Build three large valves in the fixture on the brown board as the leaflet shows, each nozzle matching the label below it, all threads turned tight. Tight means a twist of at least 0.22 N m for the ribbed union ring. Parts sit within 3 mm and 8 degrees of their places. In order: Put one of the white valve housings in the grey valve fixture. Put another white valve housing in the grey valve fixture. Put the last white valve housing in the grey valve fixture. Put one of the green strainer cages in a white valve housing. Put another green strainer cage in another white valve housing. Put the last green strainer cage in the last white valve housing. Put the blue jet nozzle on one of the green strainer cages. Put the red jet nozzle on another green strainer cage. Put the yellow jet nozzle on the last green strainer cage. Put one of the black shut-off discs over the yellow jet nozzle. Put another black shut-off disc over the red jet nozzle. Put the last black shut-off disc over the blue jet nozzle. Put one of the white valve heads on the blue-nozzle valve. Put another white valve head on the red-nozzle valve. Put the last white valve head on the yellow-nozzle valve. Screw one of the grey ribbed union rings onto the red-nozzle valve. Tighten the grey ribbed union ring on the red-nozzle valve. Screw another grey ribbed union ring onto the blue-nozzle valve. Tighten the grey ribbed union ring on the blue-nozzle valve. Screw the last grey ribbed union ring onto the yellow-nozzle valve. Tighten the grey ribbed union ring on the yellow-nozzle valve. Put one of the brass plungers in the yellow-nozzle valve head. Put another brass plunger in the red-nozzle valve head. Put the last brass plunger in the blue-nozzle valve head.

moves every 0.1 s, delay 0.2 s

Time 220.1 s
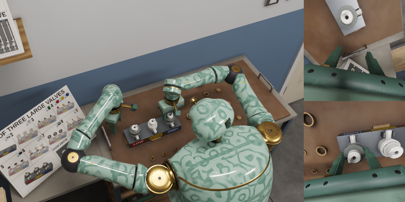C551 R525819485500600500407500462051e594767506 L464806463500600500473501404062e432766399

R500500499500553500500
R500499500499554500500
R500499500499553500500
R500499500500553500500
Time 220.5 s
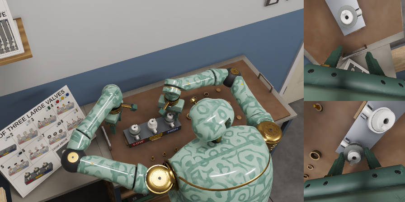C551 R525819485500600500409500541051e593773507 L464806463500600500473501404062e432766399

R500500500500553500500
R500500500500553500500
R500500500500546500500
R500500500500533500500
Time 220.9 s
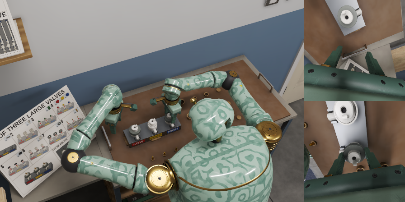C551 R525819485500600500457500590051e592778507 L464806463500600500473501404062e432766399

R501500500500520501500
hold
hold
R500500500
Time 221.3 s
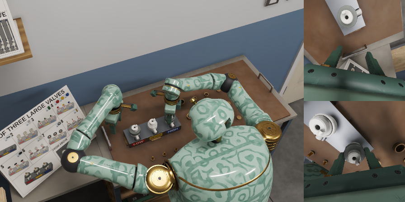C551 R525819485500600500518500598052e592782507 L464806463500600501473501404062e432766399

hold
R500500500501500500511
hold
hold
R501499499500500500500
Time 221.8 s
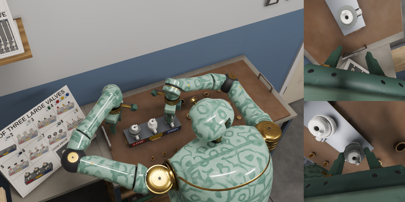C551 R525819485500600500519500598063e592782507 L464806463500600500473501404062e432766399

R501499499500494500500
R500499499500481500500
R500500499500468500500e500495500
R501500500501457500500
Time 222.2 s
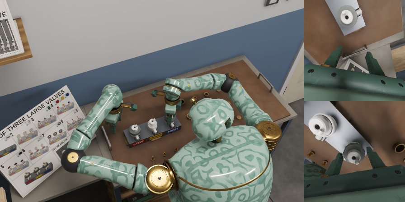C551 R525819485500600500512500599063e592782507 L464806463500600500473501404062e432766399

R500499500501451500500
R500499499501449500500
R500499499500449500500
R501499500500449500500
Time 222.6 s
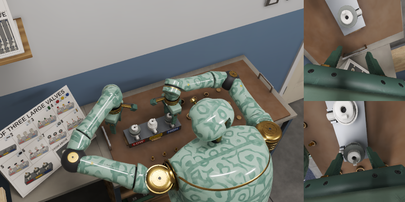C551 R525819485500600500448500585063e593778507 L464806463500600500473501404062e432766399

R501499500500449500500
R500499499501448500500
R500500499501448501500
R500500499500449501500
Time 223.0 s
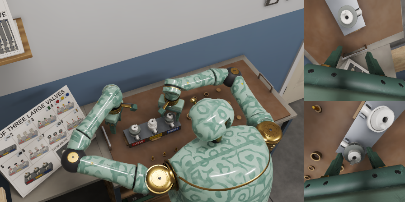C551 R525819485500600500406500534063e593772507 L464806463500600500473500404062e432766399

R501499500500449500500e501493499
R500499500501448500500
R500499499501448500500
R500499499500449500500
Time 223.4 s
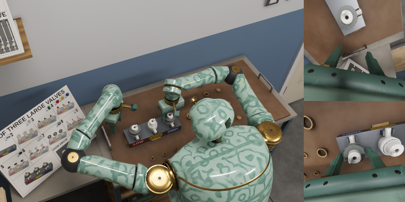C551 R525819485500600500414500450063e594767506 L464806463500600500473500404062e432766399

R501500500500449500500
R501500500500448501500
R500499500500448501500
R500499500501449500500
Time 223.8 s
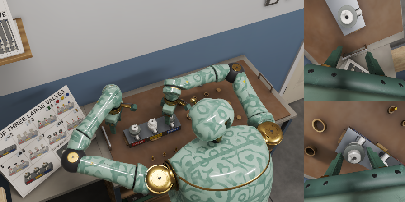C551 R525820485500600500474500403063e594763505 L464806463500600500473500404062e432766399

R500499499501449500500
R500499499500449500500
R501499500500449500500
R501500500500449500500
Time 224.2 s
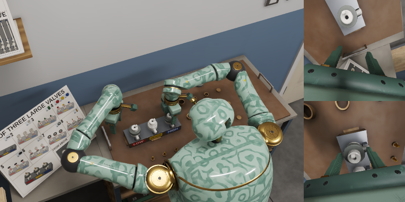C551 R525819485500600500549500413063e594759505 L464806463500600500473501404062e432766399

R500499499501449500500
R500499499501448501500
R501499499500448500500
R501500500500449500500
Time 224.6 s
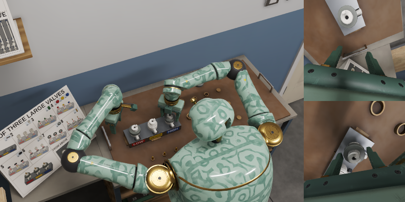C551 R525819485500600500596500472063e594756504 L464806463500600500473501404062e432766399

R500500500500449500500
R500499500500449500500
R500499500501452500500
R500500499501459500500
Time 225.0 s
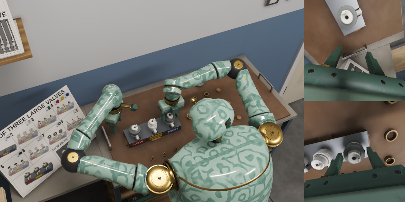C551 R525819485500600499588500547063e595754503 L464806463500600500473501404062e432766399

R501500499500472500500
R501499499500487500500
hold
hold
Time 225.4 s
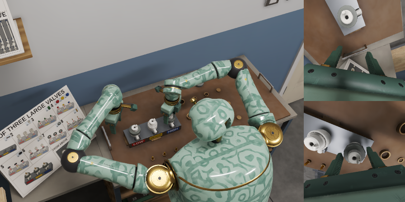C551 R525819485500600500554500584063e594753502 L464806463500600500473501404062e432766399

R500500500500500500460
R500500500500500500460
R500500500500500500460
R500499500500500500490
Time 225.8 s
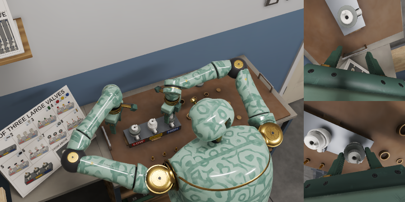C551 R525819485500600500552500586051e594753502 L464806463500600500473501404062e432766399

R500500499500504500490
R500500499500512500490e500505502
R500500499500523500500
R500500500500537500500
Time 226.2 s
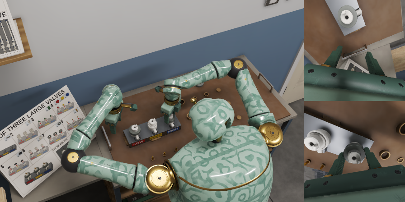C551 R525819485500600500556500583051e594753502 L464806463500600500473501404062e432766399

R501500500500547500500
R501500500499551500500
R500500499499551500500
R500500499500551500500
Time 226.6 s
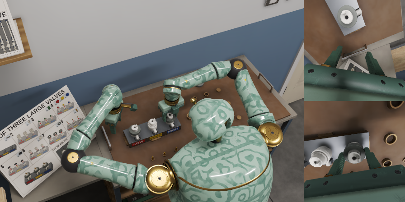C551 R525819485500600500592500539051e594755503 L464806463500600501473501404062e432766399

R500500499500551500500
R501500499499551500500
R501500500499551500500
R500500500500551500500
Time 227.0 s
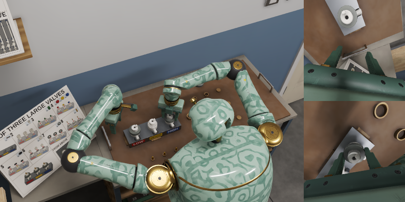C551 R525820485500600500593500464051e594756504 L464806463500600500473501404062e432766399

R500500500500551500500
R500500500500551500500e501509503
R501499499500551500500
R501499499500552500500
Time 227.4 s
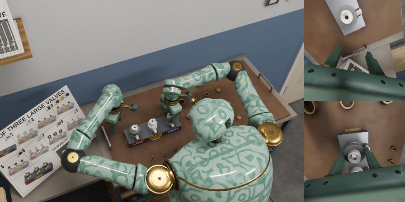C551 R525820485500600500541500409051e594759504 L464806463500600500473501404062e432766399

R501500499499551500500
R500500500499551500500
R500500499500551500500
R500499499500550500500
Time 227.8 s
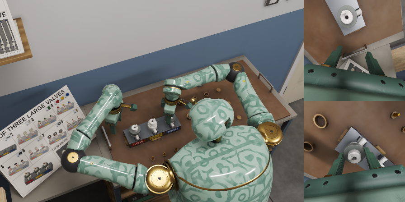C551 R525820485500600500466500406051e594763505 L464806463500600501473501404062e432766399

R500499499500545500500e499511502
R500500500500533500500
R500500499500522500500
R500499499500517500500
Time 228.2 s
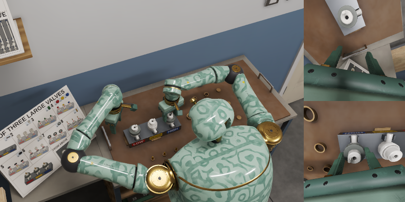C551 R525820485500600500413500450051e594766506 L464806463500600500473501404062e432766399

R500500499500515500500
R500500499499514500500
R500500499499514500500
R500499499500515501500
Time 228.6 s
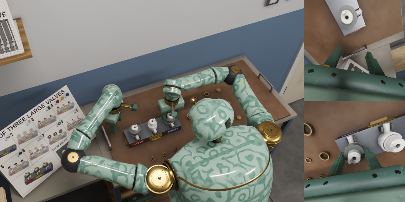C551 R525820485500600500404500471051e594768506 L464806463500600500473501404062e432766399

R500499499500515501500
R500499499500515500500
R500500499500516500500
R500499499500516500500
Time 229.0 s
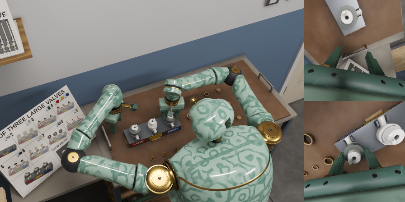C551 R525820485499600500400499493051e594769507 L464806463500600500473500404062e432766399

R499499499500513500500
R499500499500508499500
hold
hold
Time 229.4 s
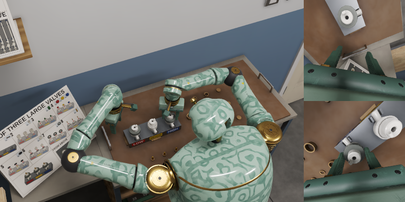C551 R526820485500600500401499510051e594770507 L464806463500600500473500404062e432766399

R500499499500500500500
hold
hold
hold
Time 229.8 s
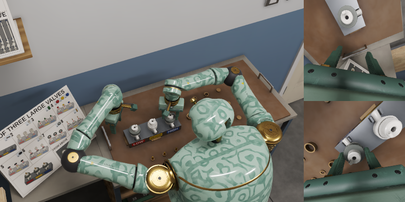C551 R525820485500600500400500510051e594770507 L464806463500600500473500404062e432766399

R500499499500500500500
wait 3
R500499499500501500511
hold
hold
R501500500500500500500
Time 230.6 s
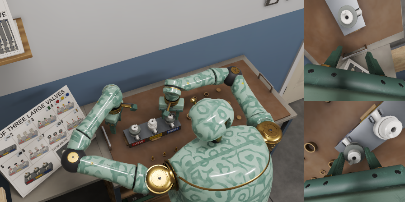C551 R525820485500600500400500510063e594770507 L464806463500600500473500404062e432766399

hold
hold
hold
R500490500500503500500 L493497497500497500500
R500479500 L486495494500494500500
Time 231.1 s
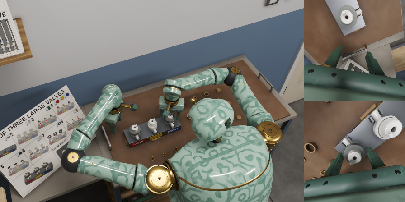C551 R525820485500600500401500510062e594770507 L464806463500600500473501404062e432766399

R500467499 L485498493500494500500
R502463502500499500500 L488502494499496500500
R511477517500489500500 L493503497
R522495533500478500507 L498501499500499501500
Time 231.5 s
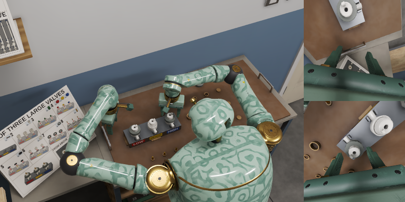C551 R525812485500600500401500513062e594765506 L459805461500600500479501402062e431766395

R527505540500473500500
R527508540500472500500 L502499500500500500500
R526509540501471500500 L501499499
R527509540501472500500
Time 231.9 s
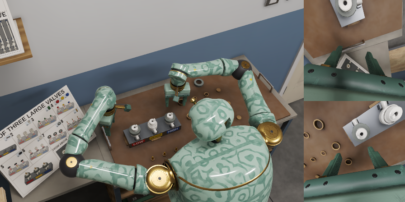C551 R533807496500600500401500486069e604760507 L457806460500600500482500402062e431767394

R527510540501472500500
R526510540501472500500
R527511540501472500500
R527511539500472500500
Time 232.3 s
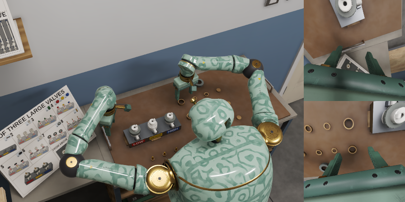C551 R543810512500600500413499451069e617761509 L458806460500600500481500402062e431767394

R526512539500472500500
R526512539501472500500
R526513539502472500500
R526514538501472500500
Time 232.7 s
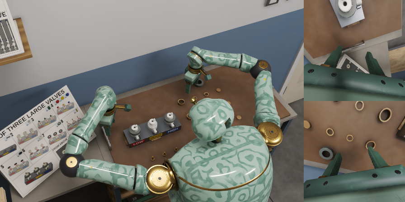C551 R556816531499600499446499416069e625762509 L458806460500600500481500402062e431767394

R523514534501475500500
R519512529501478500500
R513509521501484500500
R508507513501490500500
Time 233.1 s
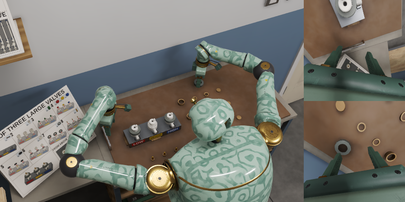C551 R568823548499600499483499401069e629765509 L458806460500600500481500402062e431767394

R504504506501495499500
R502501501
R500499499500500500500
hold
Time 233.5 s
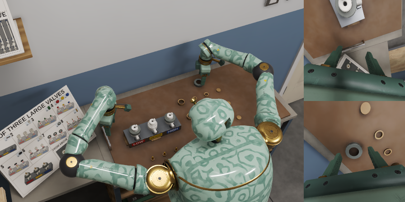C551 R572826554499600500500500400069e628767510 L458806460500600500481500402062e431767394

R499500500
R495504501
R491507502
R493511502
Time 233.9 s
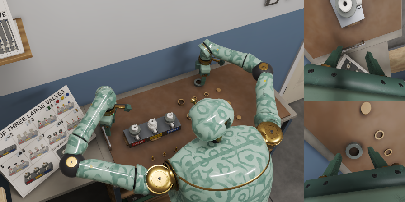C551 R571826554500600499501499400069e628767510 L458806460500600500481500402062e431767394

R497513500
R500513500
R501512500
R500509499
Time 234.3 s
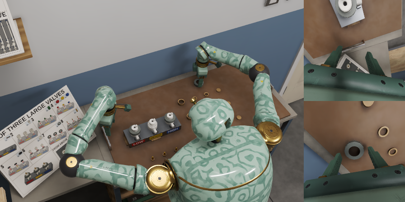C551 R569832555500600499501499400069e625769510 L458806460500600500481500402062e431767394

R500505499
hold
hold
hold
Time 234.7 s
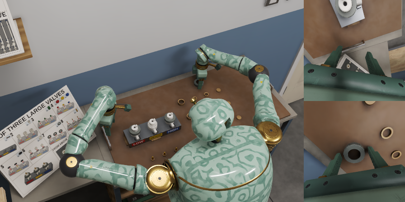C551 R569835555500600500501500400069e625772511 L458806460500600500481500402062e431767394

R500499500501500500460
R500499500501500500460
R501499500500500500460
R501500499500500500490
R500500499500500500490
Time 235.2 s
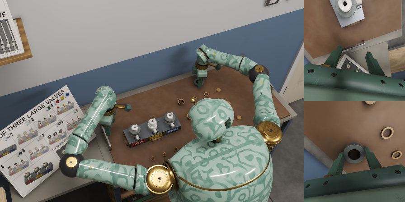C551 R569835555500600500501500400052e625772511 L458806460500600500481500402062e431767394

R500499499500500500490
hold
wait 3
R500489500
R500477500
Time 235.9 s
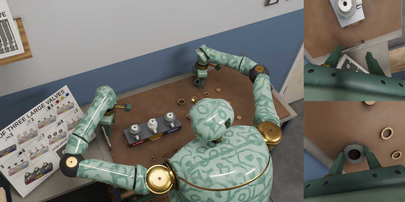C551 R569835555500600500501500400052e625772511 L458806460500600500481500402062e431767394

R500463499
R501456499
R501455499
R501459499
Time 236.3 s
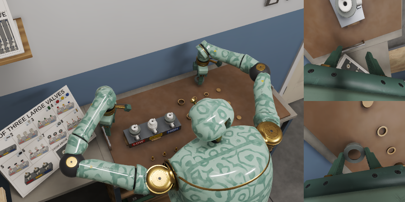C551 R569826555500600500501500400052e625767510 L458806460500600500481500402062e431767394

R500468499
R500479499
R500490500
hold
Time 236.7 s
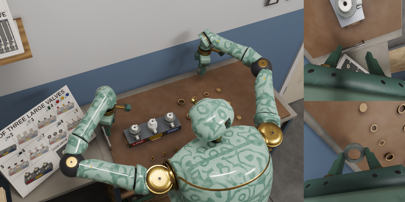C551 R569809555500600500501500400052e624758508 L458806460500600500481500402062e431767394

hold
hold
B498503500
B493512500
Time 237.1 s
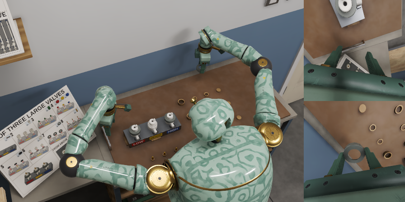C551 R569807555500600500500500400052e623756507 L458806460500600500481500402062e431767394

B488523500
B484530500
B483530500
B487524500
